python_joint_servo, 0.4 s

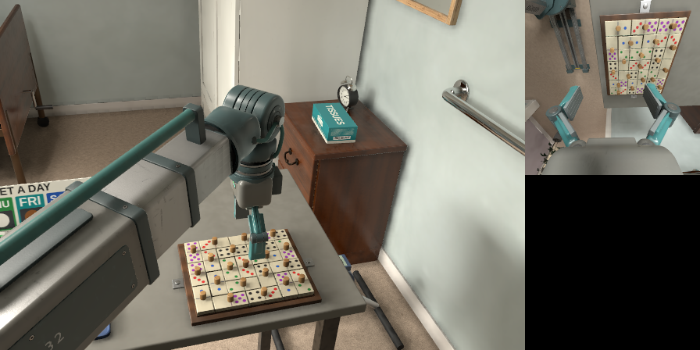R joints 74 96 63 64 0 -96 -135, 210 -562 969, 0 0 -100, 88 -48 0, 95. Torso joints 645. Base. Camera -230 -140 1485, 59 -60 -54, -69 -72 4
arm.servo_j([1.295, 1.676, 0.063, 0.064, 0.003, -1.673, -2.364])
arm.gripper.move(0.095)
torso.move(0.645)
base.move(0.000, 0.000, 0.000)

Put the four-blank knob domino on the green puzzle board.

finish()
